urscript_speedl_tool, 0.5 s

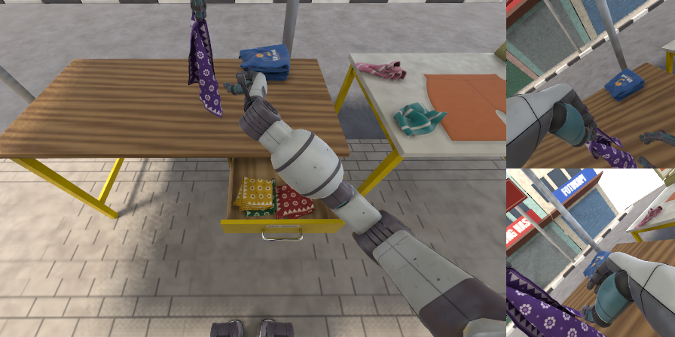R -63 392 620, -70 28 66, 69 1 73, 36, tips 21 30 153, 30 86 155, 6 86 154. L -145 206 660, 0 100 0, 5 0 -100, 0, tips 18 -47 154, 28 -63 155, 6 -63 154. Base. Head 0 56. Camera 1407, 0 83 56, 100 0 0

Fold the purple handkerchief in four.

speedl(in_tool([-0.005, 0.014, 0.041, -0.02, 0.00, 0.00]), a=5) # right
rq_move(178) # right
set_thumb([0.000, 0.000, 0.000]) # right
set_index([0.000, 0.000, 0.000]) # right
set_middle([0.000, 0.000, 0.000]) # right
speedl(in_tool([0.000, 0.000, 0.000, 0.00, 0.00, 0.00]), a=5) # left
rq_move(255) # left
set_thumb([0.000, 0.000, 0.000]) # left
set_index([0.000, 0.000, 0.000]) # left
set_middle([0.000, 0.000, 0.000]) # left
set_base([0.000, 0.000, 0.000])
set_head([0.00, 0.00])
